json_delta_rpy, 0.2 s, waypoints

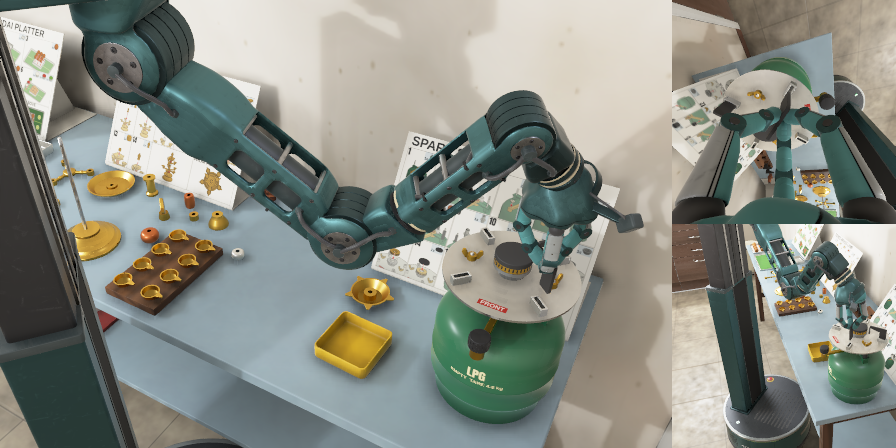R 546 -253 348, 9 5 -99, -99 10 -8, 2, tips 0 -12 152, 7 4 151, -7 4 151. Base. Camera 36 -788 928, 28 74 -61, 94 -35 0

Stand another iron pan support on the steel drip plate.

{"arm": {"position": {"x": 0.0, "y": -0.1, "z": -6.1}, "rotation": {"roll": 0.1, "pitch": 0.2, "yaw": -0.8}, "grip": 0.00, "thumb": {"thumb_x": 0.0, "thumb_y": 12.7, "thumb_z": -6.2}, "index": {"index_x": -5.1, "index_y": -9.0, "index_z": -4.8}, "middle": {"middle_x": 3.0, "middle_y": -9.0, "middle_z": -4.0}}}
